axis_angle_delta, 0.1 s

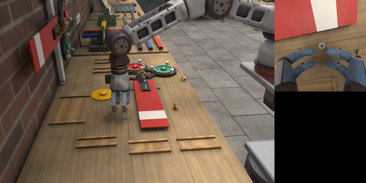R 1014 230 40, -1 -1 -100, 17 98 -1, 30, tips 18 -23 130, 18 23 131, -18 23 130, -18 -23 130. Base. Camera 1018 1017 522, -7 -88 -47, -100 9 -1

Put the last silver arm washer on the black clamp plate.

position: 0.2 0.6 -1.3; rotation: 0.69 -0.72 0.09 0.3; thumb: 0.0 0.0 0.0; index: 0.0 0.0 -0.1; middle: 0.0 0.0 0.0; ring: 0.0 0.0 0.0
base: 0.0 0.0 0.0
